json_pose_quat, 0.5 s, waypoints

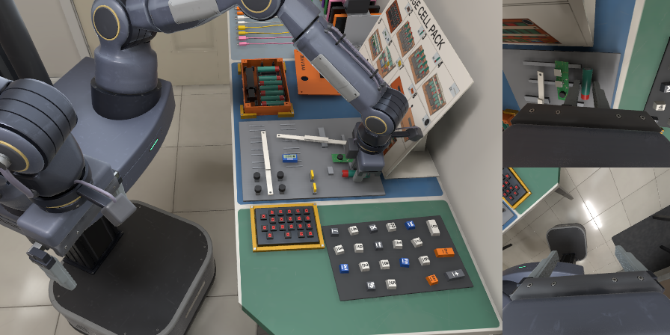R 327 -263 277, 0 0 -100, 0 -100 0, 110. L 621 222 29, -6 15 -99, 38 -91 -16, 25. Base. Camera 629 -432 777, -25 58 -77, 92 40 1
{"right": {"position": [0.327, -0.263, 0.277], "rotation": [0.000, 1.000, 0.000, -0.001], "gripper": 0.110}, "left": {"position": [0.621, 0.222, 0.029], "rotation": [0.078, -0.977, -0.198, 0.017], "gripper": 0.025}, "base": [0.000, 0.000, 0.000]}

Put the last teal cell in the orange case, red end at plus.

{"left": {"position": [0.620, 0.223, 0.024], "rotation": [0.074, -0.977, -0.197, 0.018], "gripper": 0.000}}
